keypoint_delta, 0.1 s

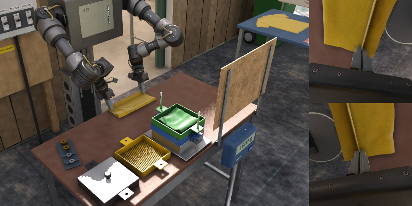R -238 1028 1510, 30 95 -3, 69 -24 -68, 2. L -66 1029 1686, 17 97 -17, -70 24 68, 2. Base. Camera 1049, 0 55 83, 100 -1 0

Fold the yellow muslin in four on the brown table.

R492499504505498500499500506 L497497503502500498495502504 B500500500
